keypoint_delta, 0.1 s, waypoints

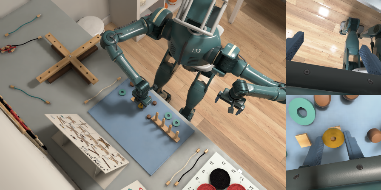R 36 1534 706, -1 100 -1, 71 0 -71, 41. L 472 1340 610, 0 100 1, -82 0 57, 110. Base. Camera 2370, 3 89 45, 100 -3 0

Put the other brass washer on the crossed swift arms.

R491483506507500493493500508 L501500502498501496498500497 B500500500
